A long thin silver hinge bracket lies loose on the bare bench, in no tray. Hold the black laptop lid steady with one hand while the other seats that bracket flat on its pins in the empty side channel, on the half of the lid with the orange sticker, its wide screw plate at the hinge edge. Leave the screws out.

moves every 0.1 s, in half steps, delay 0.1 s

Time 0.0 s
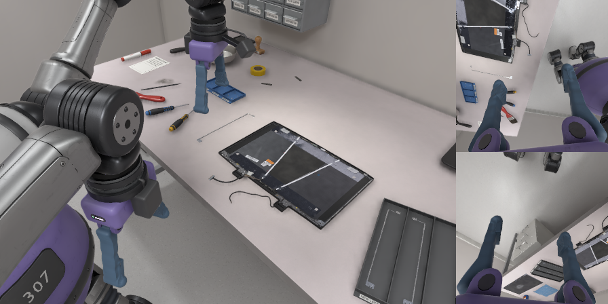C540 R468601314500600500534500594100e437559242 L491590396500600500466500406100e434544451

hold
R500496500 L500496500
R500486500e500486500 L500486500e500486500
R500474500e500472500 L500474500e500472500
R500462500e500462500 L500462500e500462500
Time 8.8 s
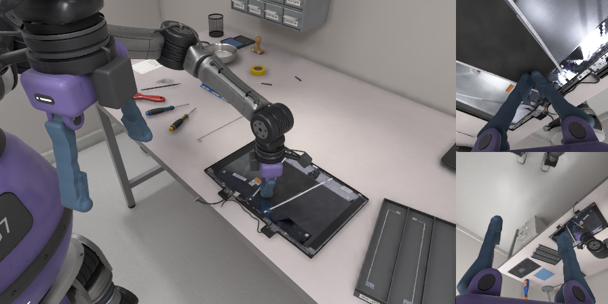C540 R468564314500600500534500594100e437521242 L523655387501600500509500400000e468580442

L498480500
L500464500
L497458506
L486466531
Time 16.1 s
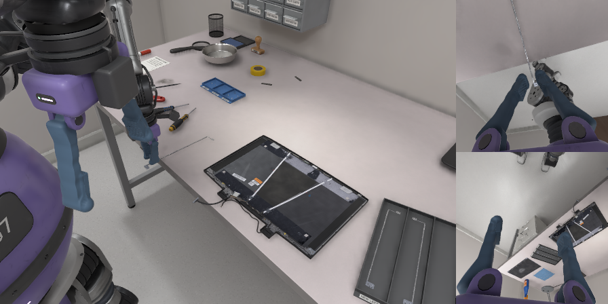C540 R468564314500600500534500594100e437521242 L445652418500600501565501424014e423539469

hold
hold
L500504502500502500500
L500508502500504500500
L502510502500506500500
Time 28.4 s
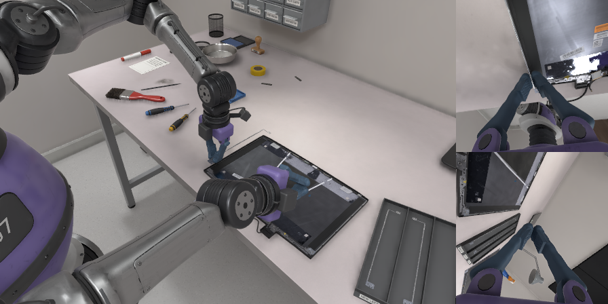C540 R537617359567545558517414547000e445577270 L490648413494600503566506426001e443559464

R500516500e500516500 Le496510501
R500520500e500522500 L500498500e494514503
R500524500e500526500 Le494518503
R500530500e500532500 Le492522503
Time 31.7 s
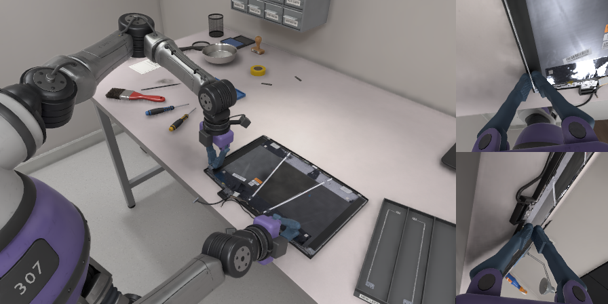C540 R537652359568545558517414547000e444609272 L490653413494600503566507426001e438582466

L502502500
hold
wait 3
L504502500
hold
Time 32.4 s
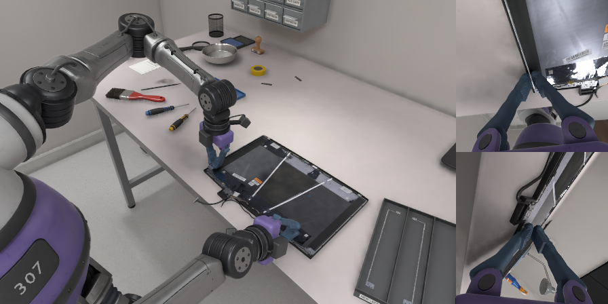C540 R537652359568545558517413547000e444609272 L490653413494600503566507426001e438582466

hold
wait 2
L502502500498500502500
hold
L502502500500498502500
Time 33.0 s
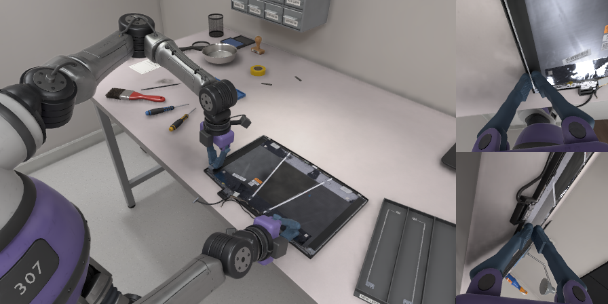C540 R537652359568545558517413547000e444609272 L490653413493600503566506426001e438582466

hold
hold
hold
L500502500498500502500
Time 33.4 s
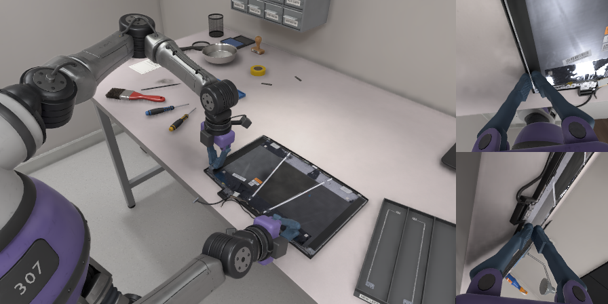C540 R537652359568545558517413547000e444609272 L490654413492600502567507426001e438583466

hold
L502502500500498500500
L502500500500498500500
hold
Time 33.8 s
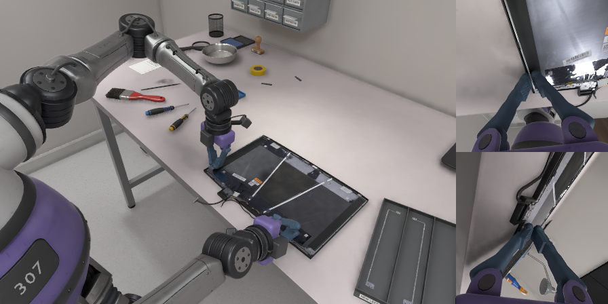C540 R537652359568545558517413547000e444609272 L490654413492600502568507427001e438583466

hold
hold
hold
hold
L500502500
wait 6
L502502500500502502500
hold
hold
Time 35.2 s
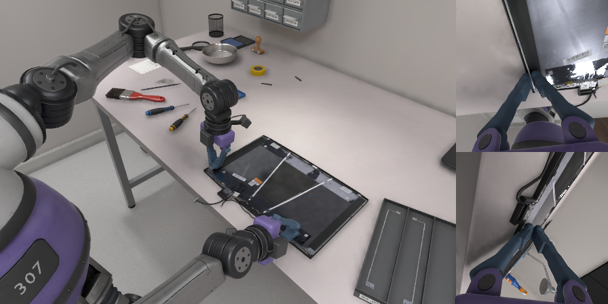C540 R537652359568545558517413547000e444609272 L490654413492600501567507426001e438583466

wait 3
L502500502
hold
L502502500498498500500
hold
hold
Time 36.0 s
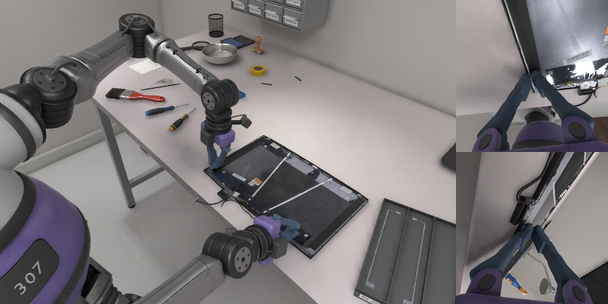C540 R537652359568545558517413547000e444609272 L490654413492600501567506426001e438582466

hold
L502500500502500500510
L502500500500500500506
L502502500
hold
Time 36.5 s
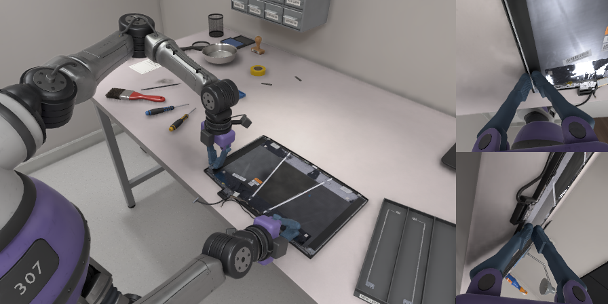C540 R537652359568545558517413547000e444609272 L490653413492600501567506426009e438582466

hold
hold
L502498500502500500512
L502494500
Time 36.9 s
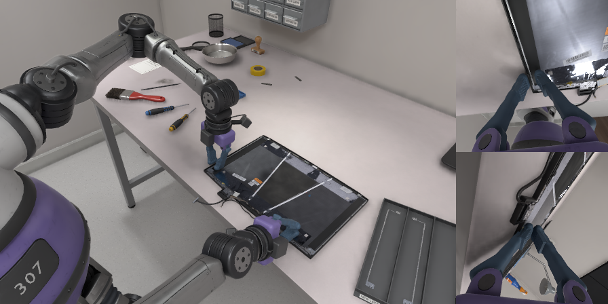C540 R537652359568545558517413547000e444609272 L490654413492600500568506426012e438582466

L500492498
L500496498502500496500
L500498498503500492500
L500500496503502490500
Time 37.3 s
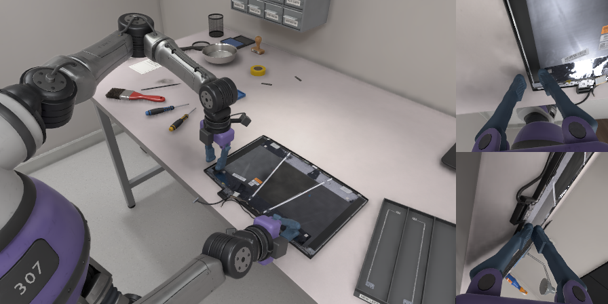C540 R537652359568545558517413547000e444609272 L490652413494600503568506427024e437582466

L500500496505502491500
L499500496505500491500
L499500496505500491500
L500500496505502491500
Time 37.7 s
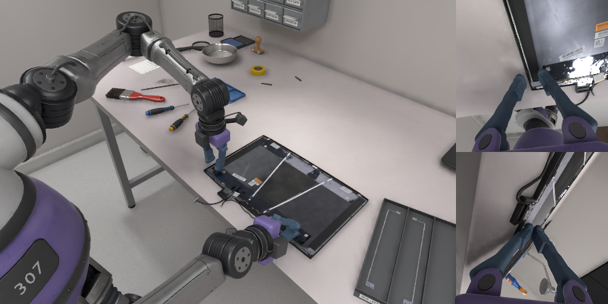C540 R537652359568545558517413547000e444609272 L490652412502600506567503426024e436581467

L500500496505502491500
L500500496505502491500
L499502496505500491500
L499502496505500491500
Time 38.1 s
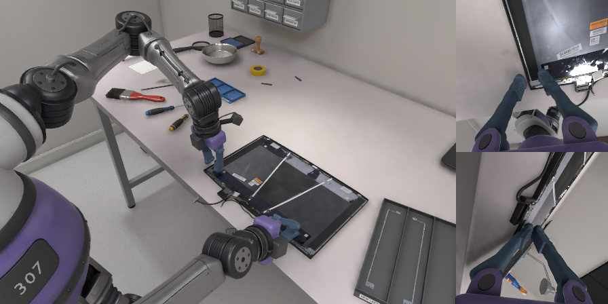C540 R537652359568545558517413547000e444609272 L489651411509599510567502425024e436581467

L500500496505502493500
L500500498505502495500
L500502498502500496500
L502502500
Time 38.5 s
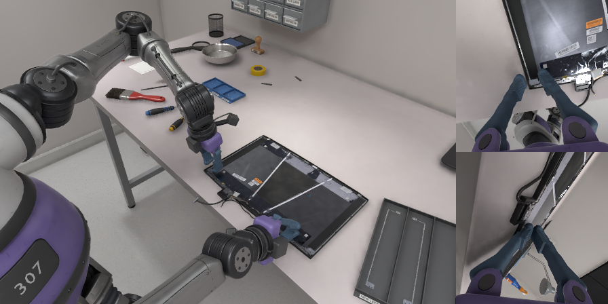C540 R537652359568545558517413547000e444609272 L489651410515598514566501425024e436581467

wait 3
L502504502
L501508506
L500510504
L500510502
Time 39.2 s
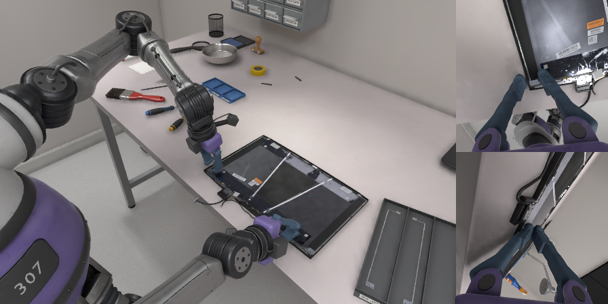C540 R537652359568545558517413547000e444609272 L489652411515598514566500425024e436581467

L502510500
L502508500
L500506502
hold
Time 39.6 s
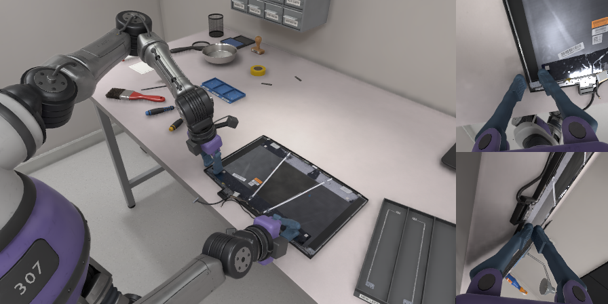C540 R537652359568545558517413547000e444609272 L489654411515598514566500425024e436581467

L500502504
L498502504
L498502504
L497502506
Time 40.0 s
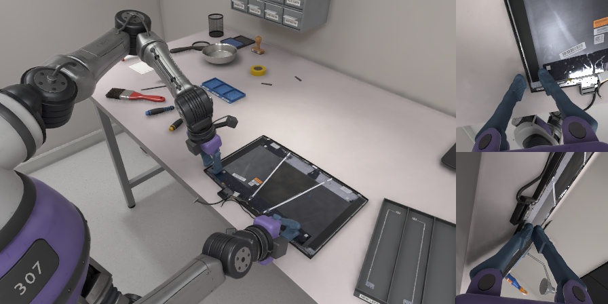C540 R537652359568545558517413547000e444609272 L489654411515598514566500425024e435581467

L497502506
L498502504
L498500502
L500498500
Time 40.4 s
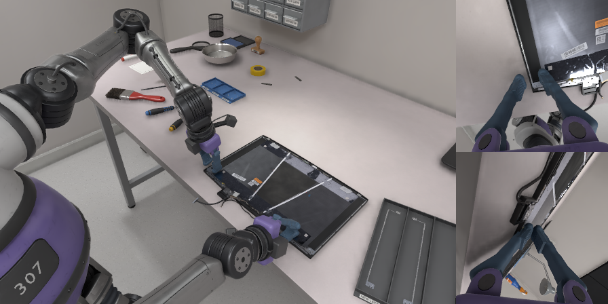C540 R537652359567545558517413547000e444609272 L488654412515598514566500425025e434580467

L504494497
L507492493
L509492493
L509492493
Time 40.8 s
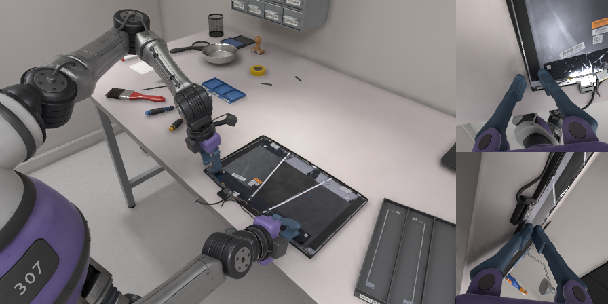C540 R537652359568545558517413547000e444609272 L488652411515598514566500425024e435580467

hold
hold
L502500500
hold
hold
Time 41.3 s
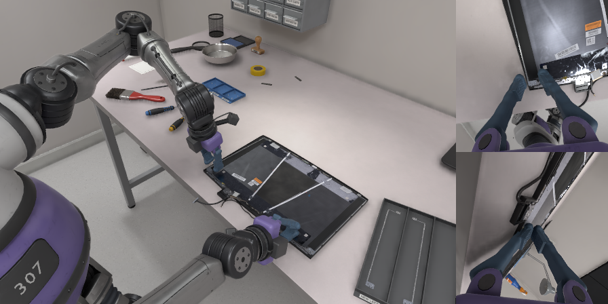C540 R537652359568545558517413547000e444609272 L489651410515598514566500425024e436581467

L502502500498500502500
L502500500496498503500
L504498502493496509500
L503496504488496513500
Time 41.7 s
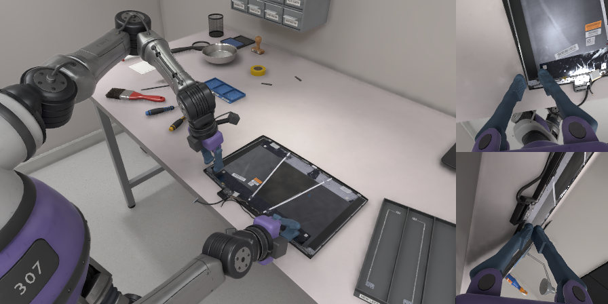C540 R537652359568545558517413547000e444609272 L489651410513598512567500426024e435581467

L503496504484494518500
L505494509481492520500
R502514498 L521494523484494516500
L541496541489496511500
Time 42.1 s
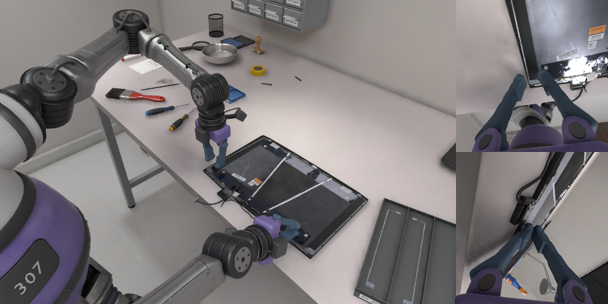C540 R537652359568545558517413547000e444609272 L490649412500600500571500429024e434580467

L557500557495498505500
L568502567
L574502572
L572502569
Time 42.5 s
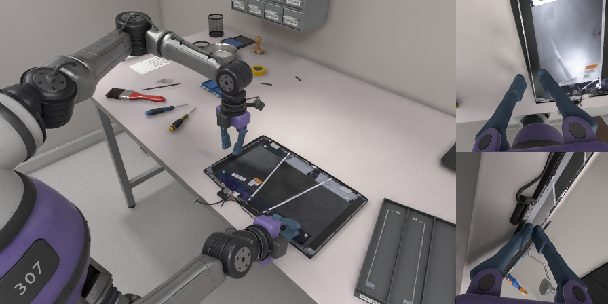C540 R537652359567545558517414547000e444609272 L503649425496600496572500430024e436581467

L563502562
L554504553
L538512535
L522520519
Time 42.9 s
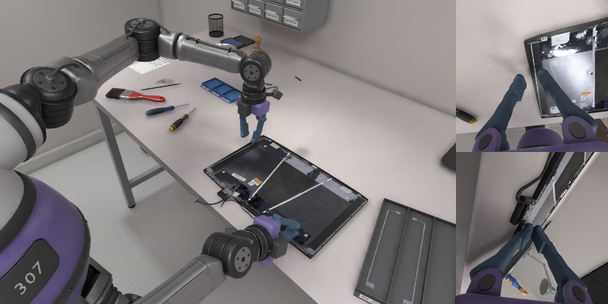C540 R537652359567545558517414547000e444609272 L516649438496600496572500430024e442585465

L509522509
L504520502
L502516500
L502512500
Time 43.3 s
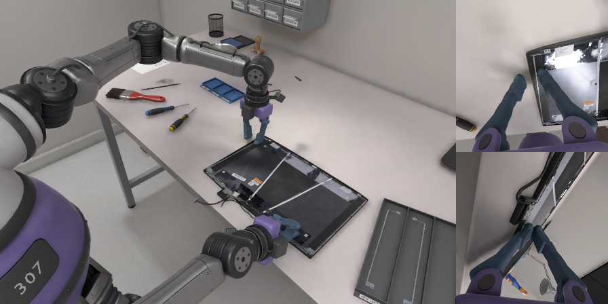C540 R537652359567545558517414547000e444609272 L518653440496600497571500430024e444586464

hold
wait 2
L500502500
L500502502
L500502502
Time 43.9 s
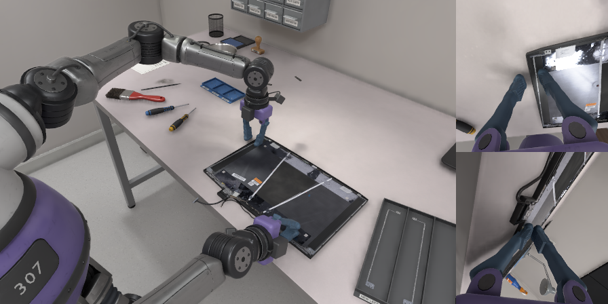C540 R537652359567545558517414547000e444609272 L518654440497600497571500430024e444586464

L500502502
L500502502
L500502502
L500502502
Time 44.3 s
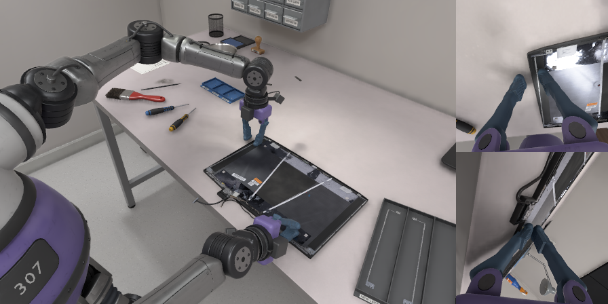C540 R537652359567545558517414547000e444609272 L517654440497600497571500430024e443586464

L500502502
L500502502
hold
hold
